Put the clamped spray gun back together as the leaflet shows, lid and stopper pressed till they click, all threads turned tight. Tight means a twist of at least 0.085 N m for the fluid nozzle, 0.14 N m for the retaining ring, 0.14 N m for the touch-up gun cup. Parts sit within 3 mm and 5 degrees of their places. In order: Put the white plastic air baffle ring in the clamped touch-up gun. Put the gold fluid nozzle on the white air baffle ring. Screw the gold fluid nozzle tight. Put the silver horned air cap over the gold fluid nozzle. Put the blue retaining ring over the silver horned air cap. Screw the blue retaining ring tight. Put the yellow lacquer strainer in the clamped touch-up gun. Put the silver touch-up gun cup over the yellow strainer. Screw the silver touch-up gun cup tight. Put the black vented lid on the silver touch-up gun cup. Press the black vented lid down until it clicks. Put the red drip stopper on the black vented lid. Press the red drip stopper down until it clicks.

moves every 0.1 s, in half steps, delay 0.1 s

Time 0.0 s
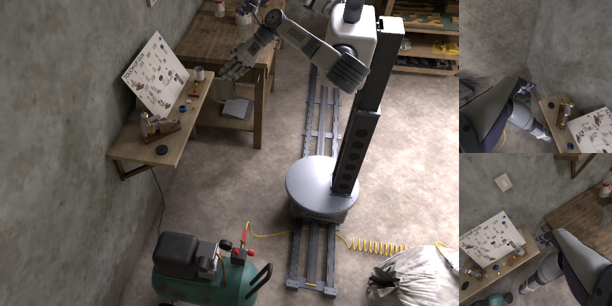C548 R517715679446558439440524576096t515488623i521606624m504606625r487607622l472604602e610730731 L493687531434565536534484593096t515512623i521394624m504394625r487393622l472396602e583661472

hold
R500494500 L500494500
R500482500e500482500 L500482500e500482500
R500464500e500464500 L500464500e500464500
R500448500e497450500 L500448500e500450500
R501442498e496448499 L500444500e502448501
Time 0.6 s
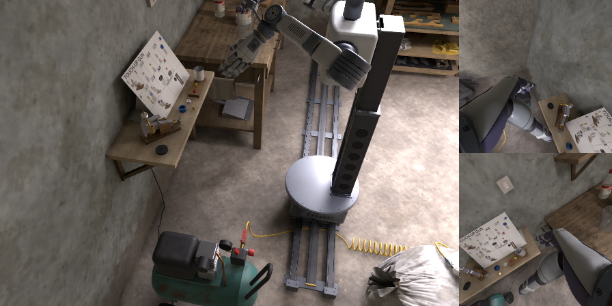C548 R517710679446558439440524576096t515488623i521606624m504606625r487607622l472604602e610727731 L493683531434565536534484593096t515512623i521394624m504394625r487393622l472396602e583658472

R500446500e496450499 L500446500e502450501
R500454500e500454500 L500452500e502452501
R499462502e504458501 L500460500e500458500
R500472500e509462501 L500472500e498464496
hold
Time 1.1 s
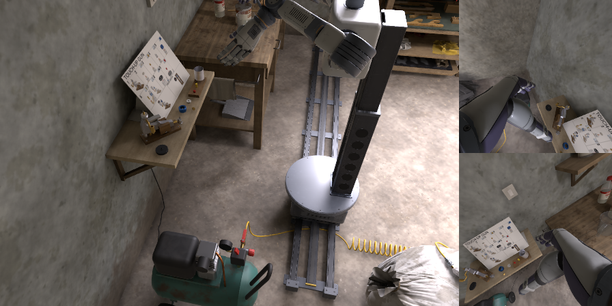C548 R517698679446558439440524576096t515488623i521606624m504606625r487607622l472604602e610715731 L493671531434566536534484593096t515512623i521394624m504394625r487393622l472396602e584646472

hold
hold
hold
hold
hold
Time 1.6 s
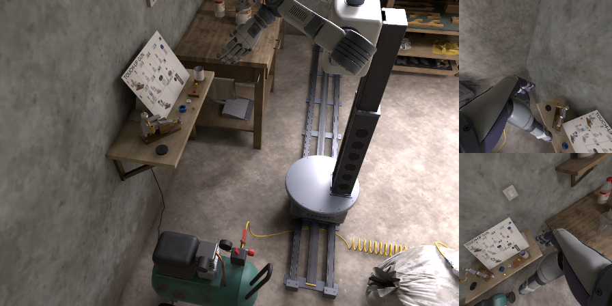C548 R517698679446558439440524576096t515488623i521606624m504606625r487607622l472604602e611713732 L493670531434566536534484593096t515512623i521394624m504394625r487393622l472396602e583644472

B500503505
B500509513
B500516524
B500524535
B501531546
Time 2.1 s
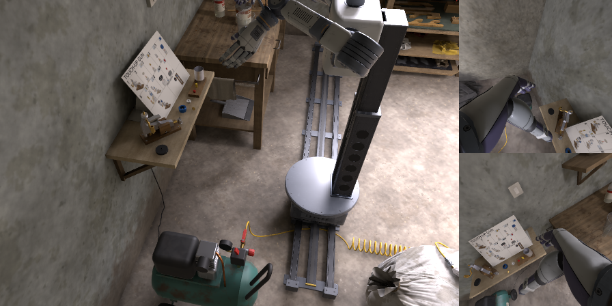C548 R512698671449558437437524573096t515488623i521606624m504606625r487607622l472604602e605713728 L495670522432566533530484594096t515512623i521394624m504394625r487393622l472396602e586644468

B502538554
B504544562
B507549569
B510554576
B513557581
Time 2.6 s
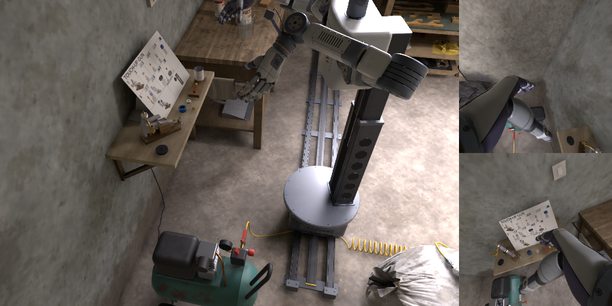C548 R493698622463558427422524558096t515488623i521606624m504606625r487607622l472604602e574713701 L508670473426565518509484598096t515512623i521394624m504394625r487393622l472396602e607644442

B517559584
B521559585
B524557585
B527555585
B529551581
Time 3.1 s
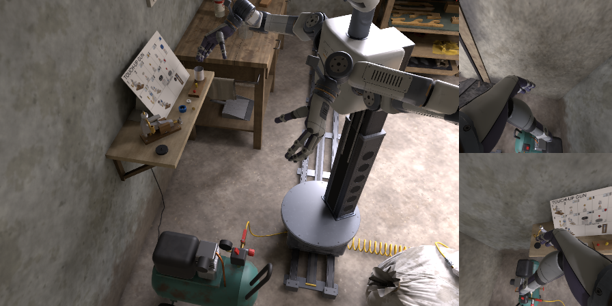C548 R476698549486559420409524533096t515488623i521606624m504606625r487607622l472604602e531713649 L534670411424565496480483597096t515512623i521394624m504394625r487393622l472396602e639644411

B531547578
B531540571
B530535566
B526529557
B522523548
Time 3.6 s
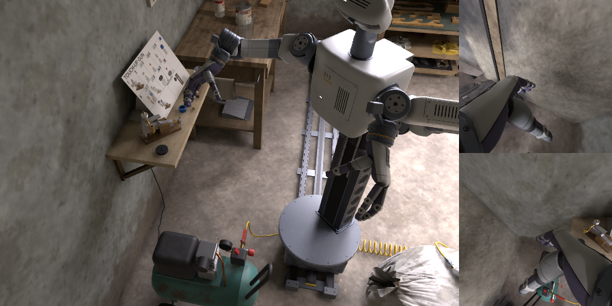C548 R471698486507559419403524508096t515488623i521606624m504606625r487607622l472604602e499713595 L563670367428565477456483588096t515512623i521394624m504394625r487393622l472396602e666644394

B519517539
B515511528
B509507518
hold
hold
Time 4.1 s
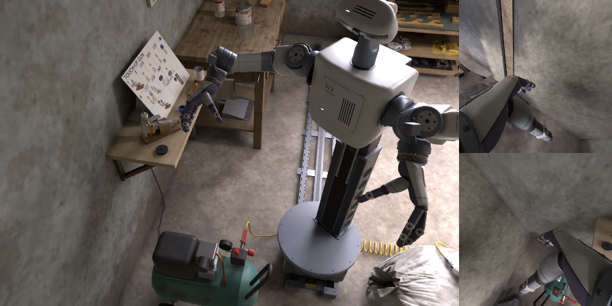C548 R473698460516559421403524498096t515488623i521606624m504606625r487607622l472604602e487713568 L577670353431566469446483583096t515512623i521394624m504394625r487393622l472396602e678644390

hold
hold
hold
hold
hold
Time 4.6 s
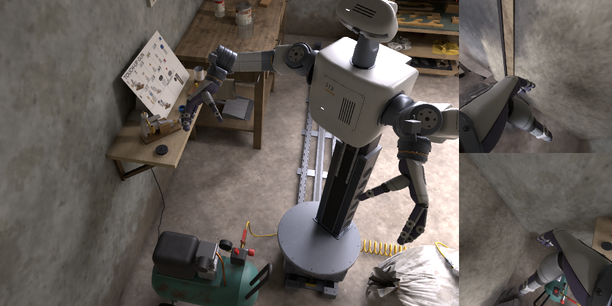C548 R473698462516558420403524498096t515488623i521606624m504606625r487607622l472604602e487713568 L577670354431565468446484583096t515512623i521394624m504394625r487393622l472396602e678644390

hold
hold
hold
hold
hold
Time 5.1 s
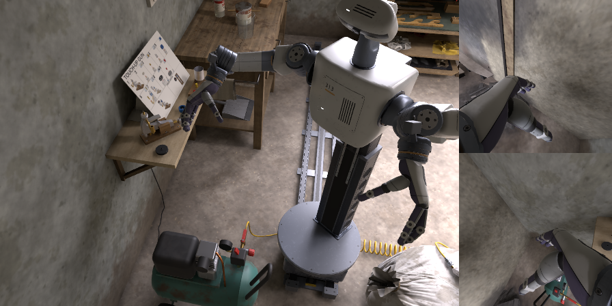C548 R473698462516558420403524498096t515488623i521606624m504606625r487607622l472604602e487713568 L577670354431565468446484583096t515512623i521394624m504394625r487393622l472396602e678644390

Ri499500500m500491500r500498500
Ri497500500m500470494r500475500l501490505
Ri495500500m501447474r501445484l504460505
Ri495500500m502448453r502440459l507438484
Rm502468456r503460446l506447457
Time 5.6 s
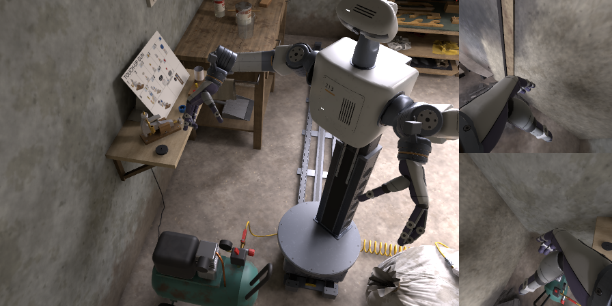C548 R473698461516558420403524498081t515488623i517605624m505563611r488566616l474579610e487713568 L577670354431565468446484583096t515512623i521394624m504394625r487393622l472396602e678644390

Rr501486460l503474455
Rm501499492r501498482l500496472
Rm500500498r500500495l500500493
Rl501500498
Rl501500498
R503500500498498499500
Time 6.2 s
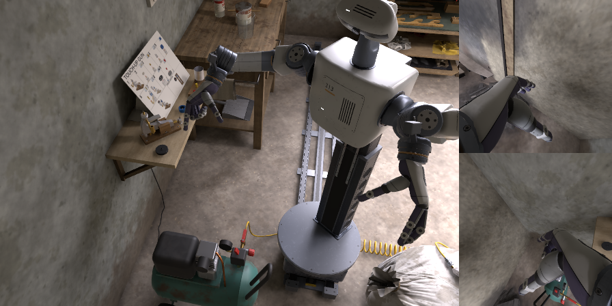C548 R473698461516558420403524498072t515488623i515605624m506544575r490540566l479538562e487713568 L577670354431565468446484583096t515512623i521394624m504394625r487393622l472396602e678644390

R508500496498496496500
R513502492496494495500
R518502488495490494500e502498504
R524502487493488490500e503494510
R530500485492484487500e502494511
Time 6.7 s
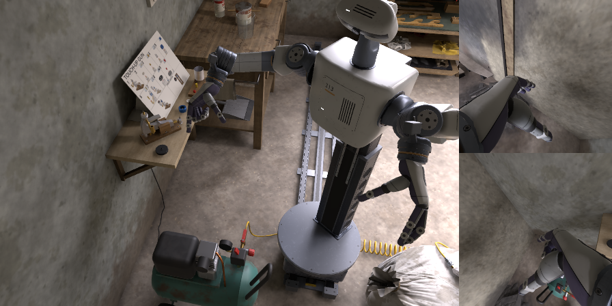C548 R476698460522555420404527492072t515488623i515605624m506544575r490540566l479538560e487713568 L577670353431565468446484583096t515512623i521394624m504394625r487393622l472396602e678644390

R536498484489482485500e504498508
R541494480486480482500e505498511
R546492481482480477500e507496515
R548488481480478473500e507496515
R550482484478478469500e508496513
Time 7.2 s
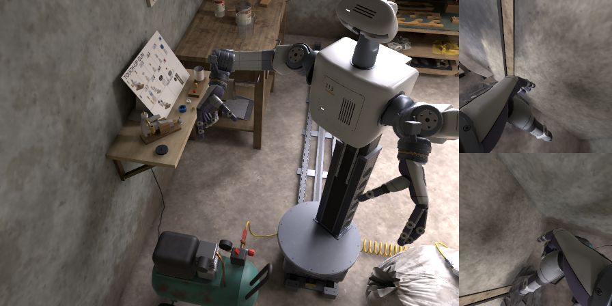C548 R486696455542541419412539474072t515488623i515605624m506544575r490540566l479538560e488712571 L577670353431566469446484583096t515512623i521394624m504394625r487393622l472396602e678644390

R552474486476478465500e507494515
R551466487472480463500e507494517
R545458488470482459500e507492517
R537450492468486455500e509492519
R528442495466488448500e509492519
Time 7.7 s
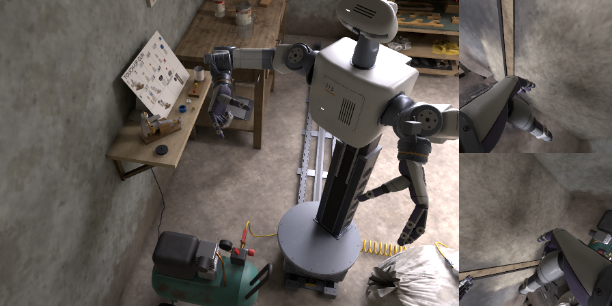C548 R499687452563507423433555450072t515488623i515605624m506544575r490540566l479538560e490711574 L577670353431565468446484583096t515512623i521394624m504394625r487393622l472396602e678644390

R514436500464494447500e509492521
R499432504461498440500e511490523
R480430508463504439500e511490523
R457434511463510434500e512490521
R435440515464518430500e512488521
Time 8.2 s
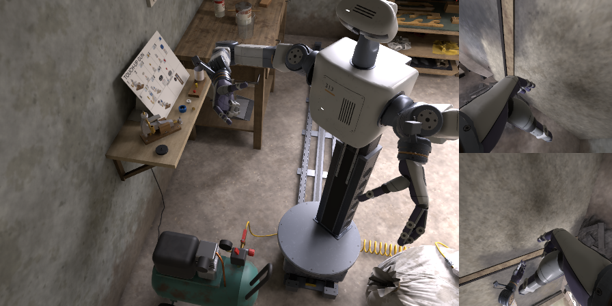C548 R499669453555455430462562431072t515488623i515605624m506544575r490540566l479538560e492708579 L577670354431565468446484583096t515512623i521394624m504394625r487393622l472396602e678644390

R412452520466524427500e512486521
R393470526469532426500e512486521
R373492532474540423500
R362518539478546420500e510482520
R356542550484550420500e512484518
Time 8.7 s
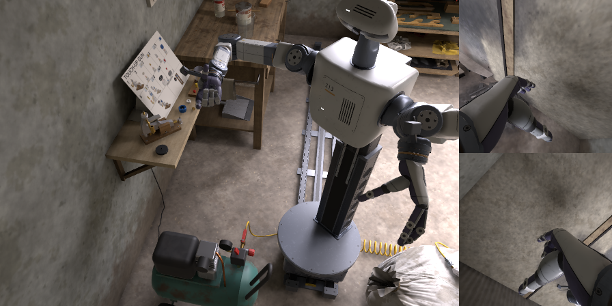C548 R473660459498420440481560422072t515488623i515605624m506544575r490540566l479538560e495705584 L577670353431565469446484583096t515512623i521394624m504394625r487393622l472396602e678644390

R356568560489554419500e511490515
R361592570496558416500e510488514
R375608578499558416500e506492509
R389616586501558417500e503502502
R409616585499554416500e501516498
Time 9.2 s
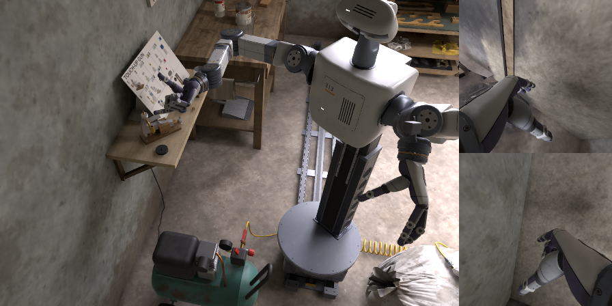C548 R437680476425444463488565425072t515488623i515605624m506544575r490540566l479538560e497702588 L577670354431565469446484583096t515512623i521394624m504394625r487393622l472396602e678644390

R430612580495550415500e497528488
R453602569488542413500e496546482
R470592555480534414500e494558474
R487582542472526411500e496572465
R502574536465520411500e502580462
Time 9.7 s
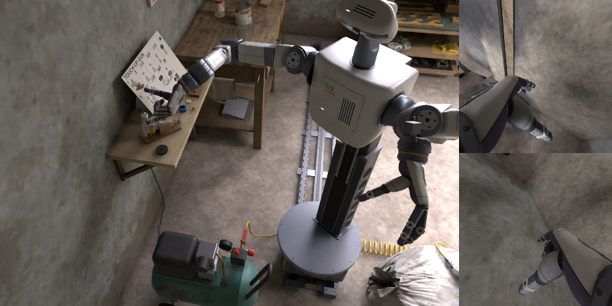C548 R422708495400508497508561421072t515488623i515605624m506544575r490540566l479538560e497709586 L577670353431565469446484583096t515512623i521394624m504394625r487393622l472396602e678644390

R515564530458512414500e510584463
R522556535455510419500e518582468
R521548542455510429500e524576473
R515542558457514440500e533568482
R506544573460522449500e540564489
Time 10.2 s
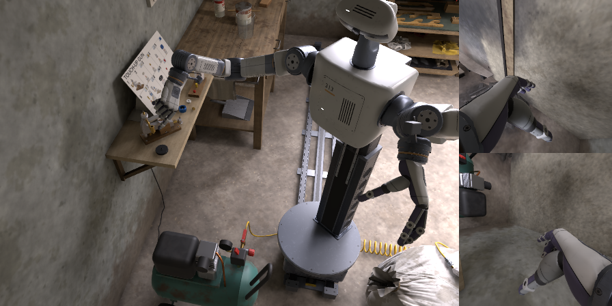C548 R427724503427568491527517405072t515488623i515605624m506544575r490540566l479538560e500728578 L577670353431565469446484583096t515512623i521394624m504394625r487393622l472396602e678644390

R498546592465532456500e546556498
R493548606471540462500e548548505
R493552620476546465500e552542510
R495556627481548469500
R501556633484550471500
